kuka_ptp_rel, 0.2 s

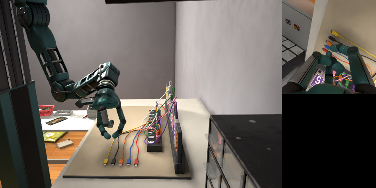R joints 14 16 102 -52 -84 -116, 492 -231 101, 19 -33 -92, -5 94 -35, 18, tips 0 27 101, 11 6 148, -11 6 148. Torso joints 731. Base. Camera 759 -858 436, -23 93 -27, 97 24 -3

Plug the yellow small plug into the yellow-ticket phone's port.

PTP_REL {A1 -1.02, A2 -1.94, A3 -3.20, A4 -4.24, A5 3.64, A6 -0.72}
GRIP(20.7)
SET_thumb({thumb_x 0.0, thumb_y 1.2, thumb_z 0.7})
